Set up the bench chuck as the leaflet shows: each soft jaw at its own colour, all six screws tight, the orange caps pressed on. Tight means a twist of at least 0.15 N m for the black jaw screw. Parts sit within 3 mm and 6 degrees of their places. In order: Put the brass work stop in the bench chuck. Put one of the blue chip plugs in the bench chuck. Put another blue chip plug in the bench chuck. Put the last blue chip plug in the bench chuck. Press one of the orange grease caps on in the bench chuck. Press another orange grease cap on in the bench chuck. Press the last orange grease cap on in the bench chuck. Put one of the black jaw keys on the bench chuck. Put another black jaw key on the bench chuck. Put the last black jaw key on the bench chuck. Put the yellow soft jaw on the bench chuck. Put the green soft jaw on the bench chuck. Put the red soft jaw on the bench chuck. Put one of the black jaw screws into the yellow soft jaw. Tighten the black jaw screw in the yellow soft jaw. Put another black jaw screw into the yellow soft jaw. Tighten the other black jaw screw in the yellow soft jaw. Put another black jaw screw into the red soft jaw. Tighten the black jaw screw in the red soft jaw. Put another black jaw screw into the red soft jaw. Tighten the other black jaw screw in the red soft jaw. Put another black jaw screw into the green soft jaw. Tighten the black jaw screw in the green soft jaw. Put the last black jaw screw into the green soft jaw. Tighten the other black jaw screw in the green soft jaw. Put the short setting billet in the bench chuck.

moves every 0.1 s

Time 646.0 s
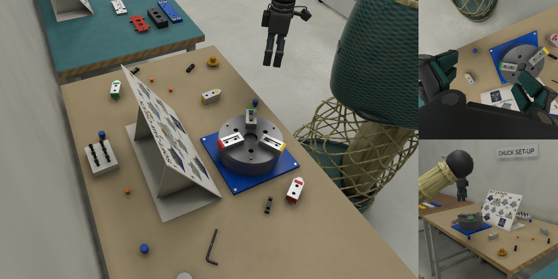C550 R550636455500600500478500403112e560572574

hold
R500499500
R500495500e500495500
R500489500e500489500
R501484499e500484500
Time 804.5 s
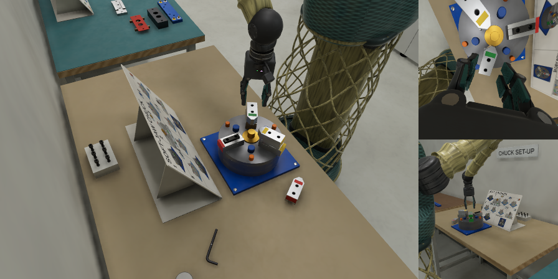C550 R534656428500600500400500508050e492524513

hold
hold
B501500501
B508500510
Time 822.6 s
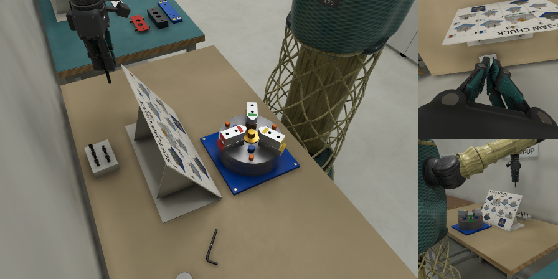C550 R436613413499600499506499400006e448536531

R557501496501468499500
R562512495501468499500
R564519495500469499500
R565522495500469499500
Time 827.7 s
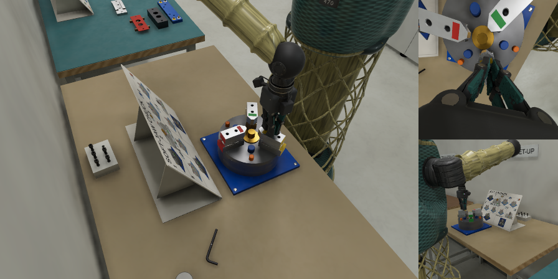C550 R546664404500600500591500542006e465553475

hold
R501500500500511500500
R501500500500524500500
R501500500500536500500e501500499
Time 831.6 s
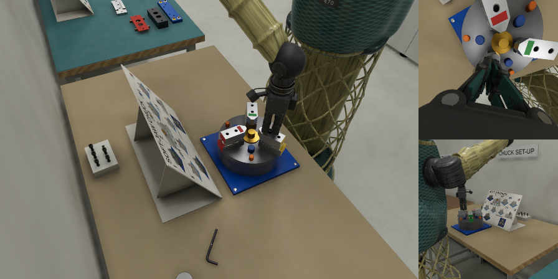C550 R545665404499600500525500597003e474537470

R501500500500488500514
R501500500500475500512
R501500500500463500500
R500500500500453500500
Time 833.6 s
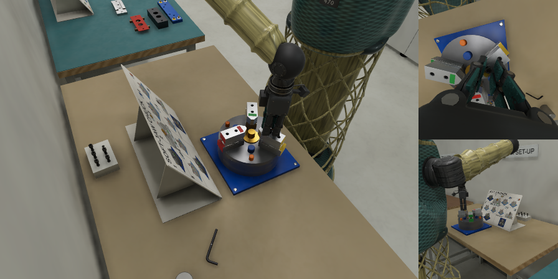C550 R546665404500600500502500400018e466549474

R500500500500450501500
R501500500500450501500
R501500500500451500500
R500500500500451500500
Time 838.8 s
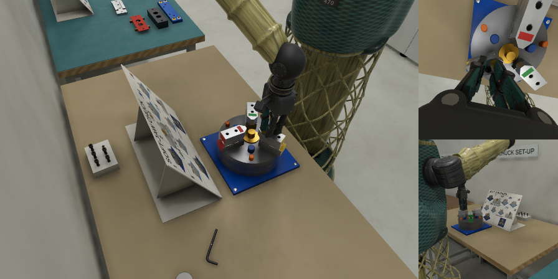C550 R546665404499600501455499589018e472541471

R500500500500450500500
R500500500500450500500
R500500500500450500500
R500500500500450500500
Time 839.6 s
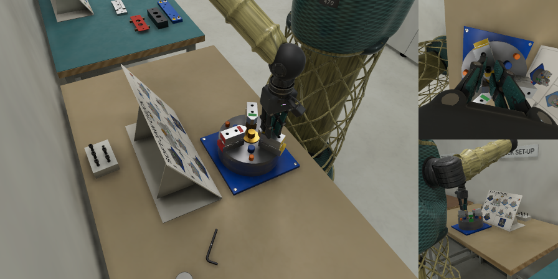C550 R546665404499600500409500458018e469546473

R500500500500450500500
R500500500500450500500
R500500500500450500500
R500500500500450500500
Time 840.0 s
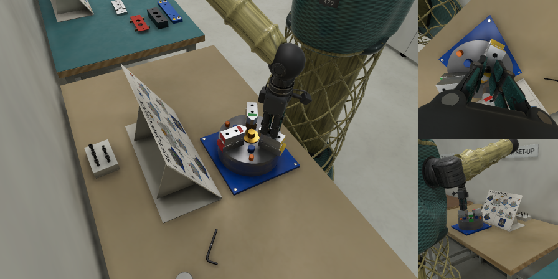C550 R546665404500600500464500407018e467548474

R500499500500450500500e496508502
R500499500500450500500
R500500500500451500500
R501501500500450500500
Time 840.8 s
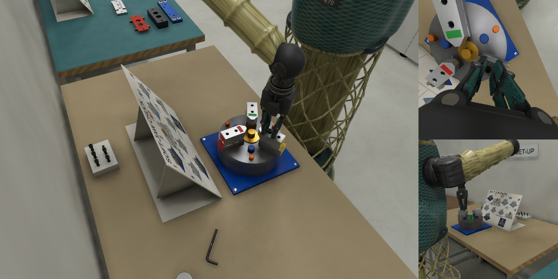C550 R546665404500600500592500461018e466551474

R500499500500451500500
R500499500500459500500
R500500500500469500500
R500500500500482500500
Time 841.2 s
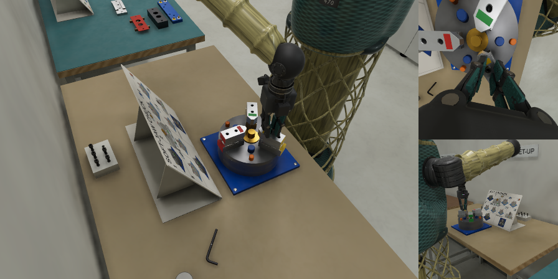C550 R546665404500600500597500522018e465553475

R500500500500493501500
hold
hold
R501500500500512500482
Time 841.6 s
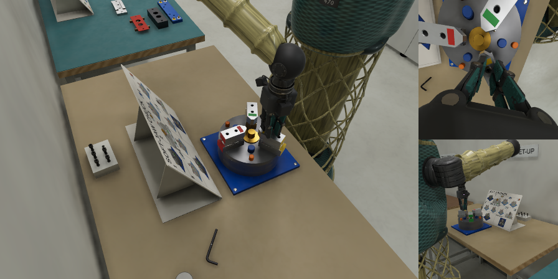C550 R546665404499600500596501529018e465553475

R500500500500525499500
R500500500500536500500e499501501
R501499500500545500500
R501500500500549500500
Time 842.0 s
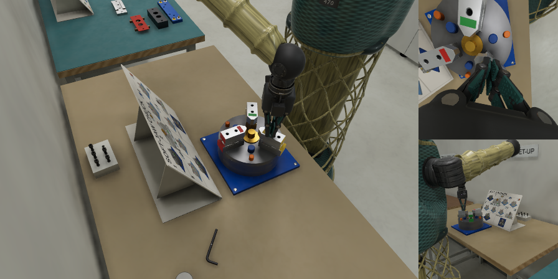C550 R546665404500600500597500477004e465553475

R501500500500550500500
R501500500500550500500
R501500500500550500500
R501500500500550500500e500498500
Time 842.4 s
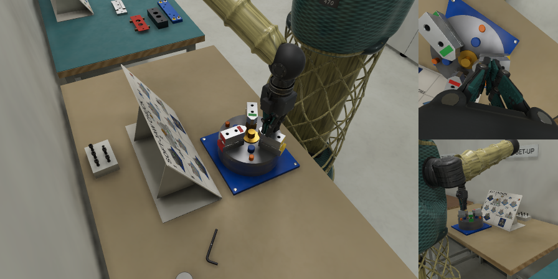C550 R546665404499600500554501416003e466550474

R501500500500550500500
R500500500499550500500
R501500500499550500500
R501500500500550500500
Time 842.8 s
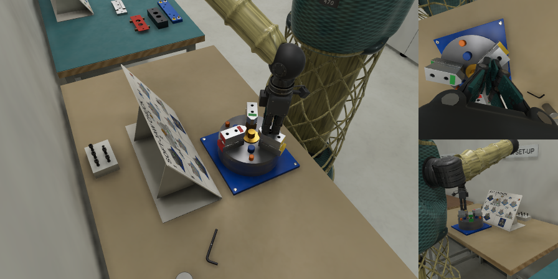C550 R546665404499600500480500402003e467549474

R501500500500550499500e501497500
R501500500500550499500
R501500500500550500500
R501500500500550500500e501498499
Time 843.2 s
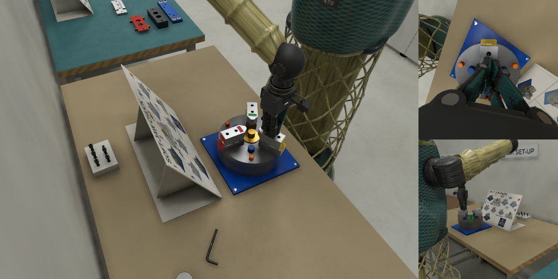C550 R546665404499600500418500443003e468546473

R501500500500550500500
R501500500500550500500
R501500500500550500500
R501500500500550500500
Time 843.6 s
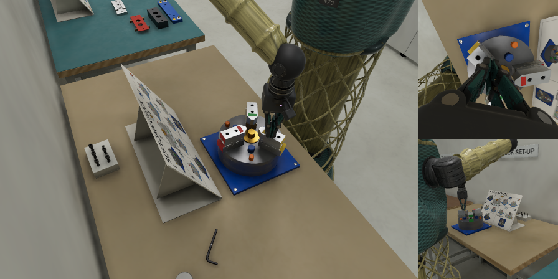C550 R546665404499600500401499517003e469544472

R501500500500550500500
R501500500500550500500e502497499
R501500500500550500500
R501500500499550500500
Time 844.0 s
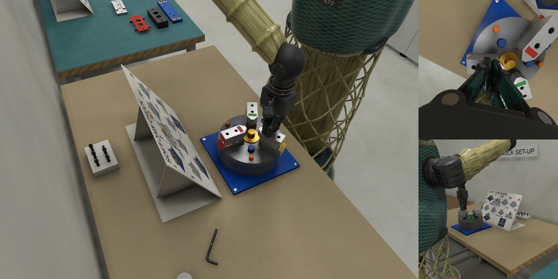C550 R545665404500600501440499580003e471542472

R501500500500550500500
R501500500500549500500
R501500500500542500500
R501500500500532500500
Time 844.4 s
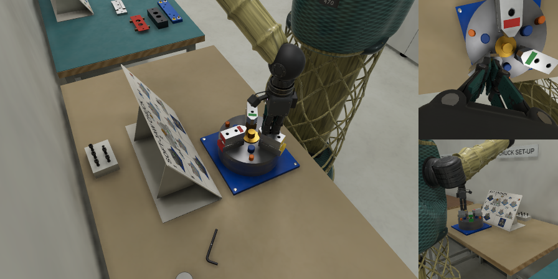C550 R545665404500600500508500600003e473538471

R501500500500518500500
R501500500500506500500
R501500500500501500500
hold
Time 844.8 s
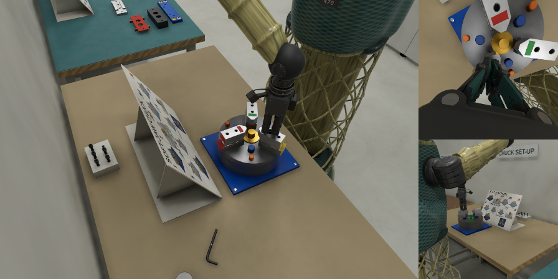C550 R545665404500600500525500597003e474537470

R501500500500499500514
R501500500500490500512
R500500500500479500500e495507502
R499500500500467500500
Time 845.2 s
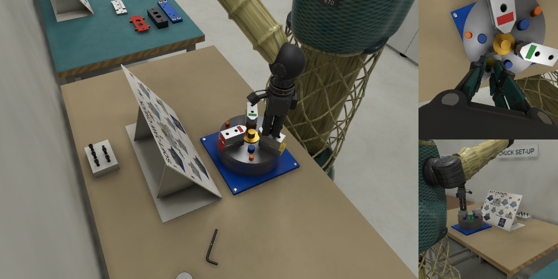C550 R546665404499600500509500600018e473539471

R500500500500456500500
R501500500500451500500
R501500500500450500500
R500500500500450500500
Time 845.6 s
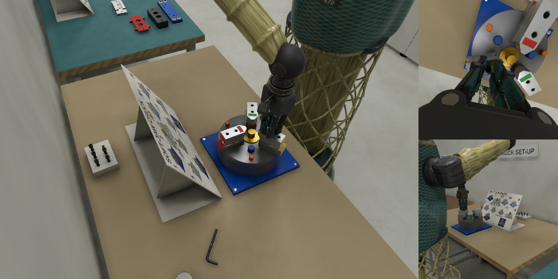C550 R546665404500600500442499581018e471542471

R500499500500450500500
R500499500500450500500e495509503
R500500500500450500500
R500501500500450500500
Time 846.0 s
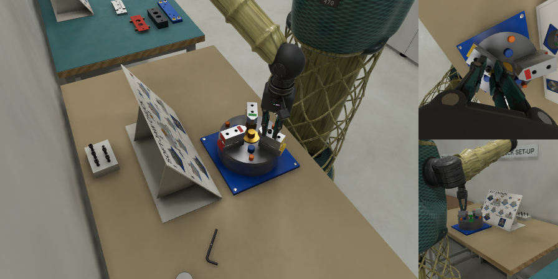C550 R546665404500600500402500518018e469545473

R500500499500450500500
R501500500500451500500
R501500500500450500500
R500500500500450500500
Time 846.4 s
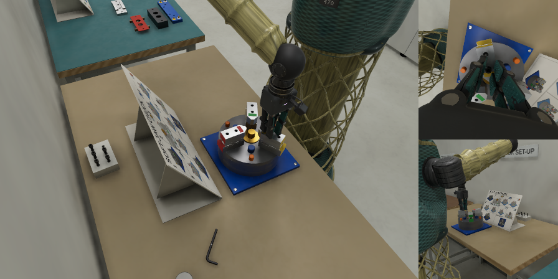C550 R546665404500600500417500445018e468547473

R500500500500450500500
R500500500500450500500
R500500500500450500500e496507502
R500499500500450500500
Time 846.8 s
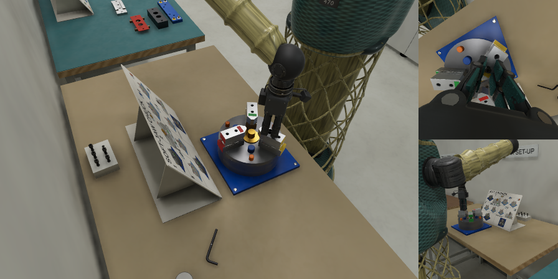C550 R546665404500600500479500402018e467549474

R500500500500451500500
R501500500500450500500
R501500500500450500500
R500500500500450501500
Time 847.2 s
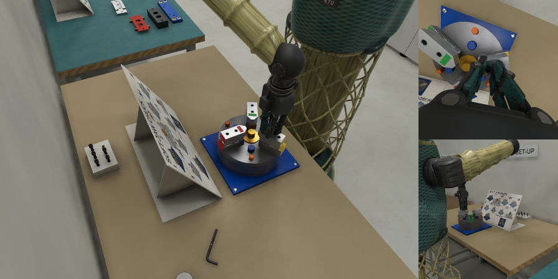C550 R546665404500600500552500415018e466551474

R500500500500450500500e498505501
R501500500500450500500
R500500500500450500500
R500499500500451500500
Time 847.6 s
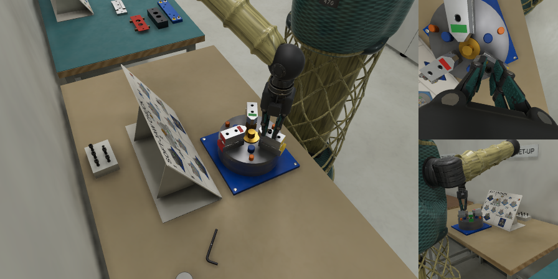C550 R545665404500600500597500475018e465552474

R501499500500457500500
R501500500500466500500
R500500500500479500500e498504501
R500500500500492500500
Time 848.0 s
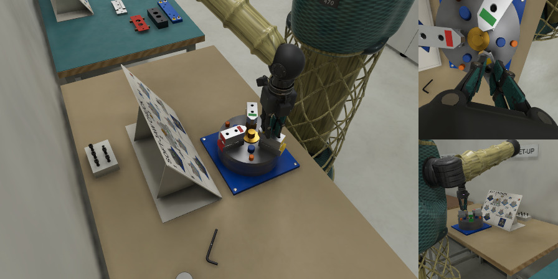C550 R546665404500600500596500526018e465553475

hold
hold
R500500500500502500482
R500500500500511500500
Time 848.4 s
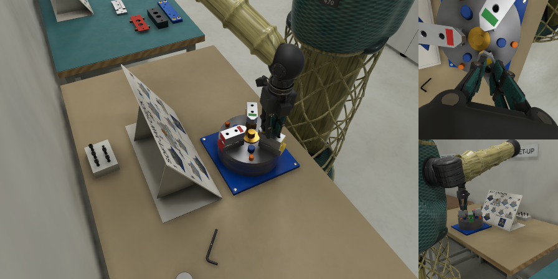C550 R546665404500600500596500526013e465554475

R500500500500523500500
R501500500500536500500
R501500500500545500500
R501500500500549500500e500499500
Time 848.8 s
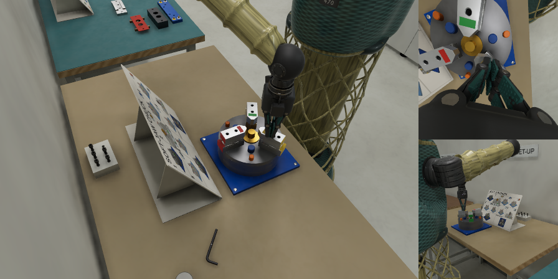C550 R546665404500600500597500476003e465552474

R500500500500550500500
R500500500500550500500
R500500500500550500500
R501500500500550500500
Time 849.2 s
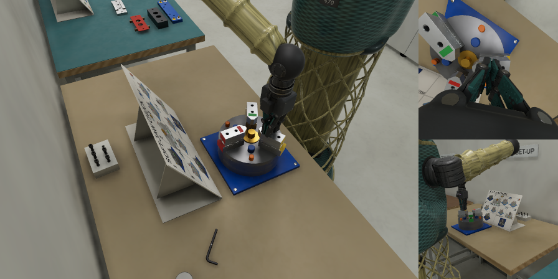C550 R546665404500600500553500415003e466551474

R501500500500550500500e501499499
R501500500500550500500
R500500500500550500500
R500500500500550500500
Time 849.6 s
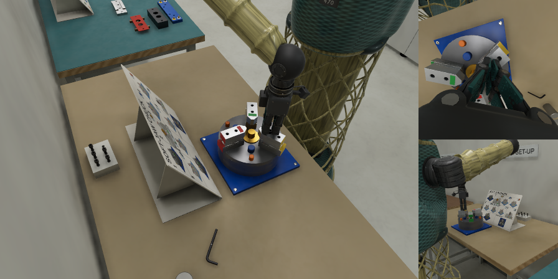C550 R546665404500600500479500402003e467549474

R500500500500550500500
R500500500500549500500
R500500500500550500500e502497499
R501500500499550500500
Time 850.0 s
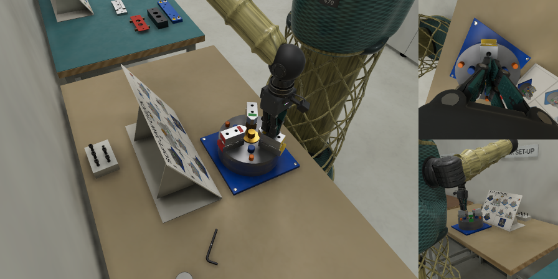C550 R546665404500600500417500444003e468547473

R501500500499550500500
R500500500500550500500
R500500500500550500500
R501500500500550500500e502497499
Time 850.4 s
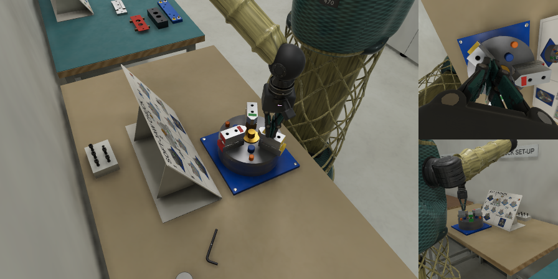C550 R546665404499600500401499517003e469544472

R501500500500550500500
R501500500500550500500
R501500500500550500500
R501500500500550500500
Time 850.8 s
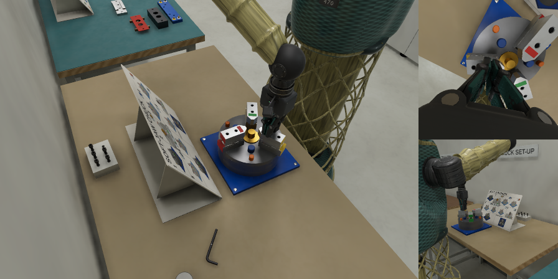C550 R546665404499600500441499581003e471542471

R500500500500550500500e502496499
R500500500500549500500
R501500500500542500500
R501500500500531500500
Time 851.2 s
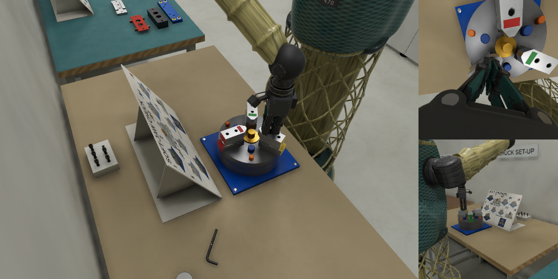C550 R545666404499600501508499600003e473540471

R501500500500518500500
hold
R501500500500501500500
hold
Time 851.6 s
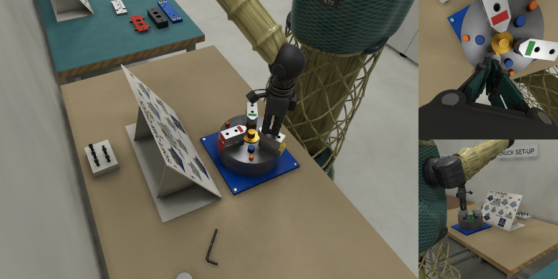C550 R545666404499600501525500597003e473539470

R501500500500499500514
R501500500500491500512
R500500500500480500500
R500500500500467500500
